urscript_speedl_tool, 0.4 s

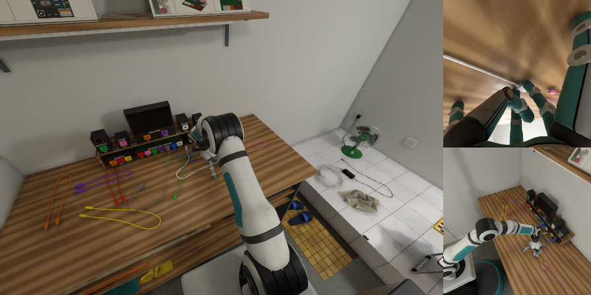R -32 770 706, 37 92 11, 88 -39 25, 29, tips 0 28 100, 112 -36 130, 14 13 150, -14 15 151, -112 -36 129. Base. Camera 783, 0 68 73, 100 0 0

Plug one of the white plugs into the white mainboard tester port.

speedl(in_tool([0.002, 0.008, -0.019, 0.00, 0.00, 0.00]), a=5)
rq_move(235)
set_thumb([0.000, 0.000, 0.000])
set_index([0.000, 0.000, 0.000])
set_middle([-0.001, 0.004, 0.001])
set_ring([0.001, -0.002, -0.003])
set_little([0.000, 0.000, 0.000])
set_base([0.000, 0.000, 0.000])
